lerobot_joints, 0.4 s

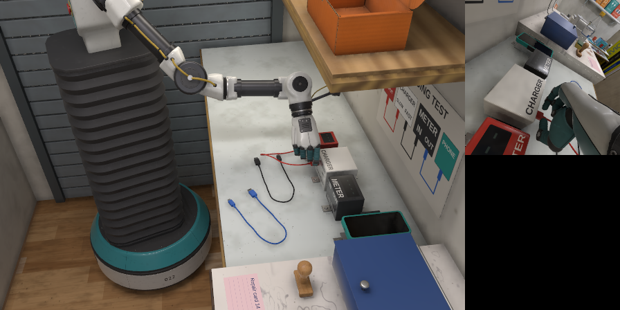R joints 29 36 53 -6 -82 96, 425 -661 54, 12 -5 -99, -36 -93 0, 7, tips 13 32 106, 18 62 107, 7 45 63, -10 41 56, -22 41 51. Torso joints 439. Base. Camera -156 -1511 907, 28 72 -63, 92 -39 -4
{"j1.pos": 28.7, "j2.pos": 36.1, "j3.pos": 52.7, "j4.pos": -6.5, "j5.pos": -81.8, "j6.pos": 96.4, "grip.pos": 7, "thumb_x.pos": 12.6, "thumb_y.pos": 31.8, "thumb_z.pos": 105.5, "index_x.pos": 17.9, "index_y.pos": 62.3, "index_z.pos": 107.3, "middle_x.pos": 6.5, "middle_y.pos": 45.3, "middle_z.pos": 62.6, "ring_x.pos": -9.8, "ring_y.pos": 41.4, "ring_z.pos": 56.4, "little_x.pos": -21.6, "little_y.pos": 41.4, "little_z.pos": 51.0, "t1.pos": 438.9, "forward.pos": 0.0, "left.pos": 0.0, "turn_left.pos": 0.0}

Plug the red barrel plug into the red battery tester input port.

{"j1.pos": 20.3, "j2.pos": 36.9, "j3.pos": 69.7, "j4.pos": -3.4, "j5.pos": -89.9, "j6.pos": 94.6, "grip.pos": 8, "thumb_x.pos": 17.2, "thumb_y.pos": 30.5, "thumb_z.pos": 106.6, "index_x.pos": 17.8, "index_y.pos": 63.7, "index_z.pos": 107.7, "middle_x.pos": 6.5, "middle_y.pos": 44.2, "middle_z.pos": 72.1, "ring_x.pos": -9.8, "ring_y.pos": 40.4, "ring_z.pos": 62.4, "little_x.pos": -20.8, "little_y.pos": 39.5, "little_z.pos": 58.3, "t1.pos": 438.9, "forward.pos": 0.0, "left.pos": 0.0, "turn_left.pos": 0.0}
